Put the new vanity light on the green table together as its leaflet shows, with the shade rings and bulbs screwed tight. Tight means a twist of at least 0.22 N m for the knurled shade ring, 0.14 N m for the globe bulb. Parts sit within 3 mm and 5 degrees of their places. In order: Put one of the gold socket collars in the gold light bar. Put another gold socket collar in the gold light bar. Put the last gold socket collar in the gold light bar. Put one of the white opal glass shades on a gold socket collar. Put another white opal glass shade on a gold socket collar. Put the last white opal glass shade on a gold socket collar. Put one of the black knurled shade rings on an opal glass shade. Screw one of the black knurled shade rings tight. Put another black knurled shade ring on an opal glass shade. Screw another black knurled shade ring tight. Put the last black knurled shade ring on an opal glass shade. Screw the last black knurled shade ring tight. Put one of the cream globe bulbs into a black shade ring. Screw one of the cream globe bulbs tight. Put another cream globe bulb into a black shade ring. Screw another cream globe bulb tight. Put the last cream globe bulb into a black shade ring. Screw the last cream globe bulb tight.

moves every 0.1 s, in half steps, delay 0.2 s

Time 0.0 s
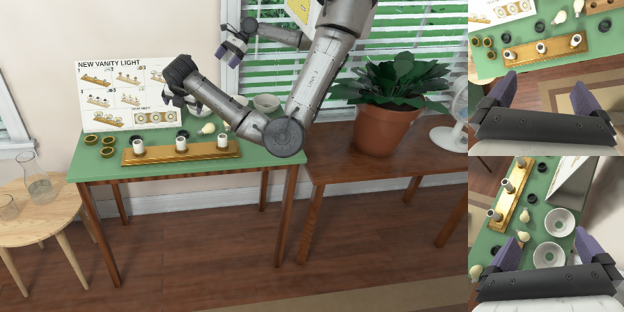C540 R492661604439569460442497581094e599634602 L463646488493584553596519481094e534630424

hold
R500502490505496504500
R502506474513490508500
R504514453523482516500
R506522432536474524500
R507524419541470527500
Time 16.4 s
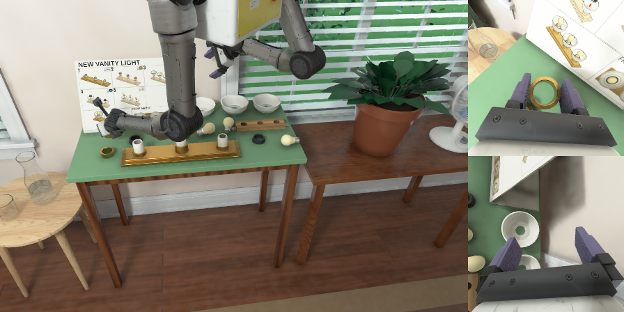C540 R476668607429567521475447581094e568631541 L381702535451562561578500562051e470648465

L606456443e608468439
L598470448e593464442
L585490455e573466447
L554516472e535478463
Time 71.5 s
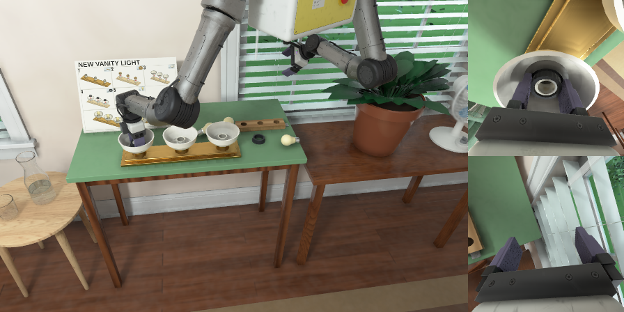C540 R561668618440567544504447585094e625631525 L411707516500600500536500407048e460630458

L500500500498620501500
L500500500498620501500
L500500500498622501500
L500500500498622501500
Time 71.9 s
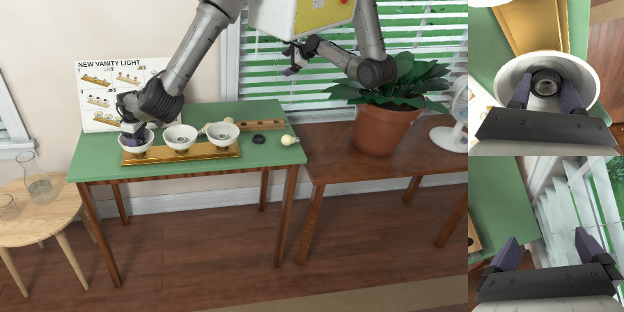C540 R561668618440567544504447585094e625631525 L411707516500600500452500412048e451622455

L500500500498620501500
L499500498498620501500
L499500498498620501500
L499500498498620501500
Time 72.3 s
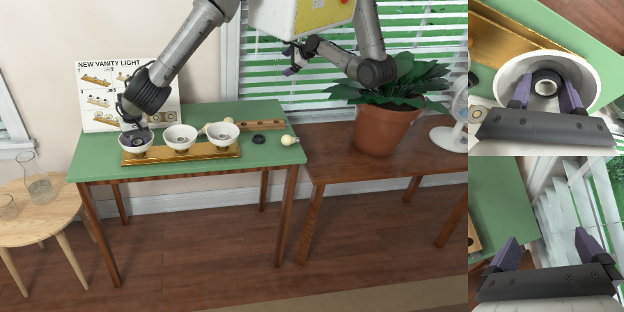C540 R561668618440567544504447585094e625631525 L411707516500600500402500480048e443615456

L499500498500620503500
L499500498500620503500
L499500498500620503500
L499500498500620503500
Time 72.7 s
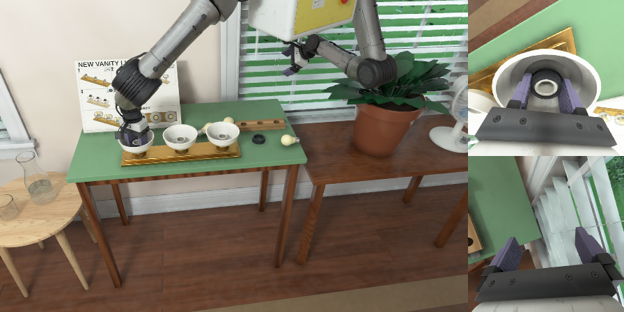C540 R561668618440567544504447585094e625631525 L411707516500600500421500562048e437610457

L497500500500620503500
L497500500501622502500
L497500500501622502500
L497500500501620502500
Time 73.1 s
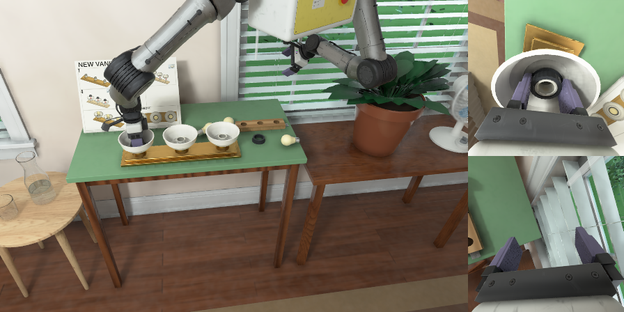C540 R561668618440567544504447585094e625631525 L411707516500600500496500600048e433607459

L497500500501620502500
L498500501501620502500
L498500501500612500510
L498500501500574500509
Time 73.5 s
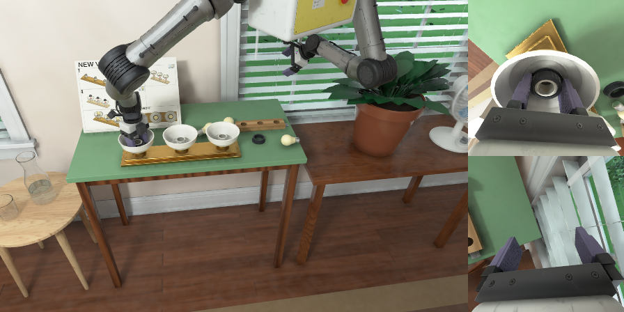C540 R561668618440567544504447585094e625631525 L411707516500600500574500567048e430603461

hold
hold
L500500500501492502500
L500500500501452502500
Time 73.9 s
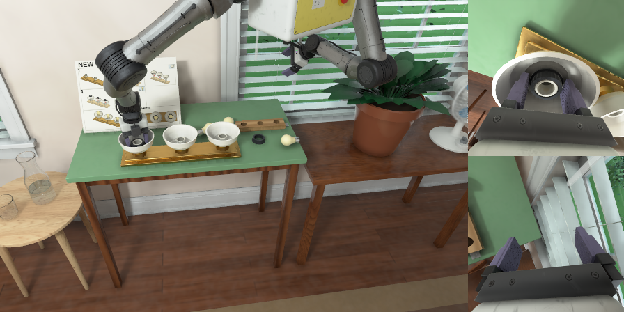C540 R561668618440567544504447585094e625631525 L411707516500600500592500540057e429602461

L500500500500408500500
L501500502502386499500
L500500500500382500500
L500500500500382500500
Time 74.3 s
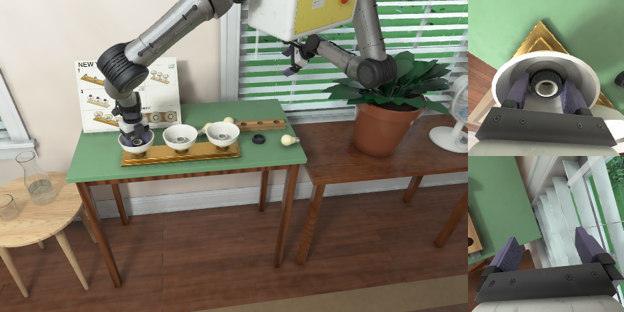C540 R561668618440567544504447585094e625631525 L411707516500600500558500581057e431604460

L500500500500382500500
L501500502500382500500
L500500500500382500500
L500500500501382502500
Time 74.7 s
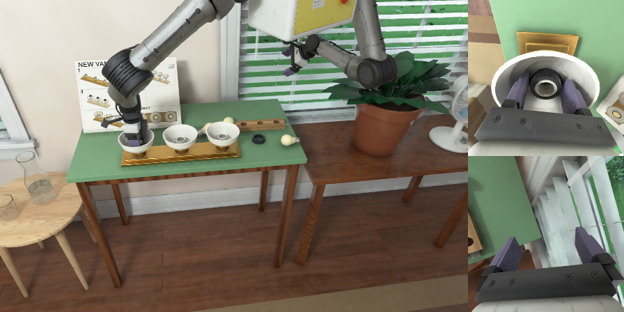C540 R561668618440567544504447585094e625631525 L411707516500600500477500597057e434607458

L502500499500382500500
L500500500502382499500
L498500501500380500500
L500502500500380500500
